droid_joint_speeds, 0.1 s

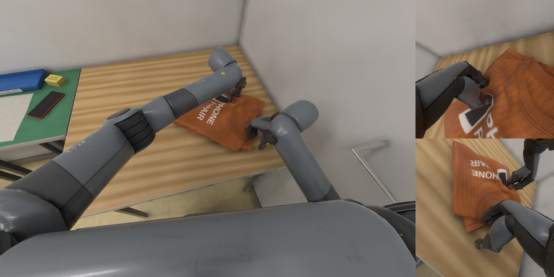R joints -13 29 -14 139 22 -91 12, 397 -221 29, -20 -5 -98, 93 30 -20, 45, tips 17 16 124, 26 77 125, 6 78 125, -15 78 121. L joints 64 1 -58 56 47 -61 20, 625 -172 32, -12 6 -99, -72 68 13, 14, tips 17 -31 124, 25 -62 124, 6 -61 124, -13 -56 121. Torso joints 626. Base. Camera 116 -7 565, 50 -5 -86, -10 -99 0

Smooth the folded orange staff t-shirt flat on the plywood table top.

[0.07, 0.01, -0.01, 0.02, 0.01, -0.12, 0.04, 0.54, 0.000, 0.000, 0.000, 0.000, 0.000, 0.000, 0.000, 0.000, 0.000, 0.000, 0.000, 0.000, 0.00, 0.00, 0.00, 0.00, 0.00, 0.00, 0.00, 0.86, 0.000, 0.000, 0.000, 0.000, 0.000, 0.000, 0.000, 0.000, 0.000, 0.000, 0.000, 0.000, 0.000, 0.000, 0.000, 0.00]
